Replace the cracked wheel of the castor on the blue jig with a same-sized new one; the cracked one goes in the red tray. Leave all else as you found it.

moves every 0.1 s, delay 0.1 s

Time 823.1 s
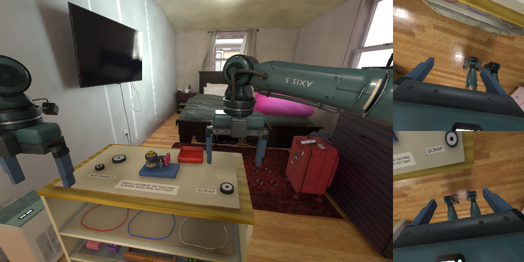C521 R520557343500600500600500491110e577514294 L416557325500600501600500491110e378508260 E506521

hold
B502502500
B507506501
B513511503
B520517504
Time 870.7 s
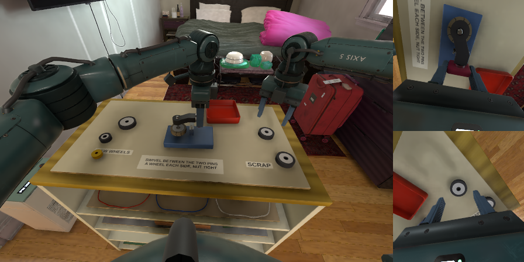C542 R558586359500600500581500442068e603525298 L499581357500600500503500600048e442533309 E496542

R499492500501500500500 L489474500
R495483500 L477474500
R484476499502500499500e491485503 L462481499
R472472499502500498500 L452489498
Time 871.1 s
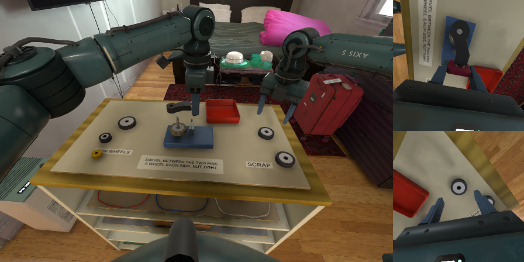C542 R556581359500600501581501442072e601522298 L492570357500600500504500600048e434528308 E496542

R460475497503500497500 L447495498
R452482497503500497500 L447499498e455499490
R448489497503500498500 L447500498
R446493497503500498500 L447500498
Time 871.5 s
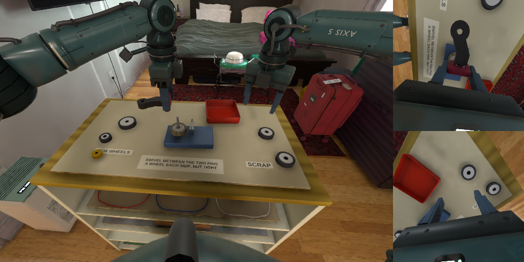C542 R538572357504600505581500442072e590515304 L470568356500600500504500600048e414528304 E496542

R446496496503500498500 L447500498
R445499496503500498500e458491513 L446500498
R446501497503500498500 L447500498
R446501497503500498500 L448500498
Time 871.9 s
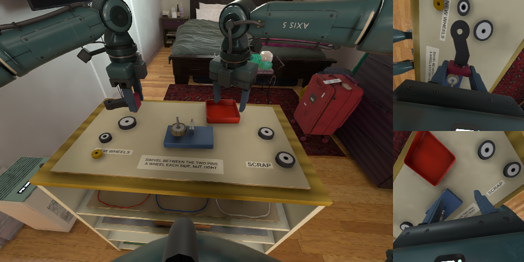C542 R515570356507599510581500442072e572512310 L447568355500600500504500600048e399530297 E496542

R446502497503500498500 L451499498
R448504497504500498500 L457499498e479499484
R450507497504499498500 L464500498e483498486
R457511497 L471500499
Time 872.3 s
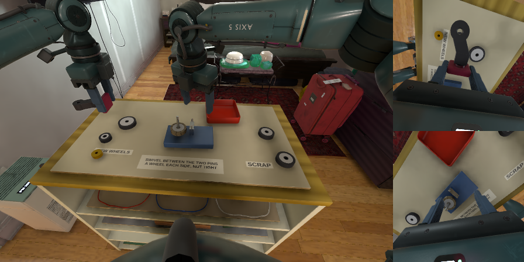C542 R492572354511598515581500441072e551513312 L426568354500600500504500600048e389531290 E496542

R472518498502500499500 L480500500
R486523499 L486499500
R496519500
R500513501 L498500500
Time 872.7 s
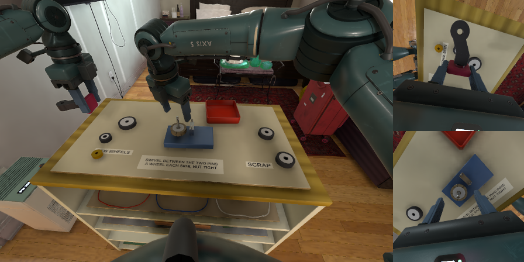C542 R481580353512598517581500442072e543517313 L418568353500600500504500600048e387531288 E496542

R500507500
hold
hold
hold
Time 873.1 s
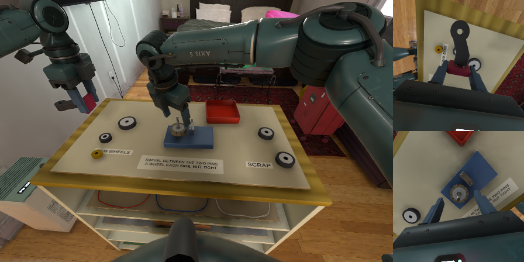C542 R481582353512598517581500442072e543518314 L418568353500600500504500600048e387531288 E496542

R501507501
R501514501
R501519501
R500521500
